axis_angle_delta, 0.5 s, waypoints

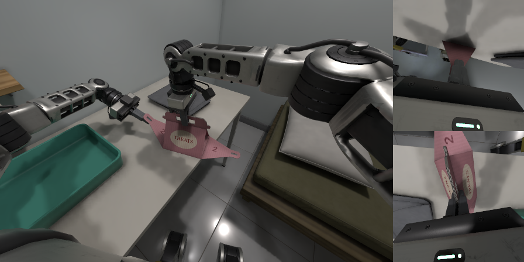R 458 124 115, 0 0 -100, -99 12 0, 3. L 478 287 74, -10 -86 -51, 99 -12 0, 0. Base. Head 11 46. Camera 119 16 430, 68 14 -72, 20 -98 0

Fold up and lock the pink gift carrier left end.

right position: 0.0 0.0 0.0; rotation: 0.33 -0.19 0.93 0.3; gripper: 0.1
left position: -0.7 -5.4 1.4; rotation: -0.99 0.13 -0.03 11.7
base: -0.1 0.0 0.0
